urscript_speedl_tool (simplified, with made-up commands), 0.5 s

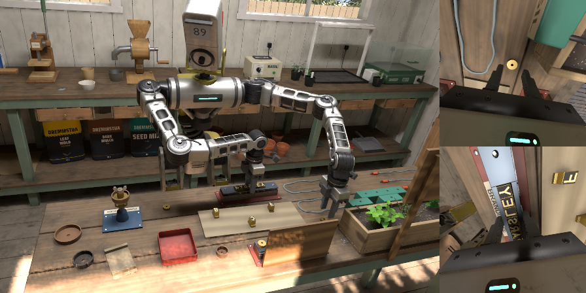R 185 746 1043, 0 100 0, 28 0 -96, 41. L 459 739 916, 0 100 0, 29 0 -96, 40. Base. Camera 1616, 4 48 87, 100 -9 0

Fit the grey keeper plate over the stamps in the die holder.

right: speedl(in_tool([0.000, 0.000, 0.015, 0.00, 0.00, 0.00]), a=5)
right: rq_move(134)
left: speedl(in_tool([0.000, 0.000, 0.000, 0.00, 0.00, 0.00]), a=5)
left: rq_move(162)
set_base([0.000, 0.000, 0.000])
